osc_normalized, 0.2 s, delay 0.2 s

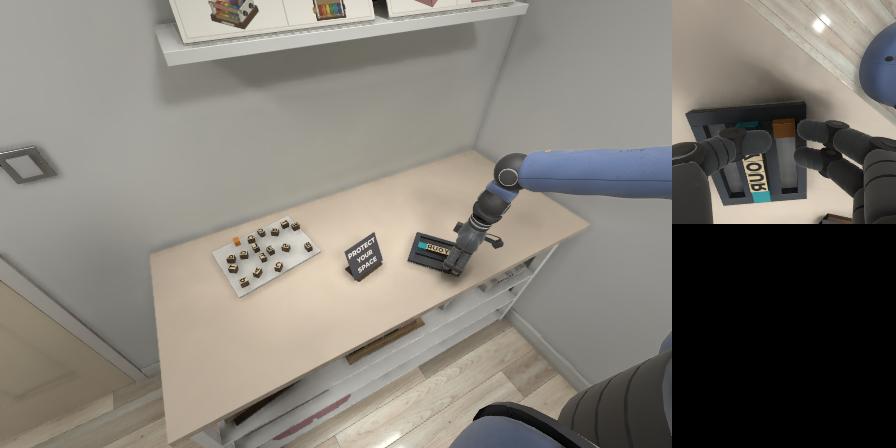R 591 -587 35, 7 12 -99, -64 76 4, 24, tips 0 -24 159, 15 22 160, -15 21 160. Camera 132 -37 812, 67 -23 -70, -32 -95 0

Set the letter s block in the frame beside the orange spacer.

[0.045, 0.087, 0.140, 0.001, -0.003, -0.066, 0.69, 0.000, 0.000, 0.000, 0.000, 0.000, 0.000, 0.000, 0.000, 0.000]
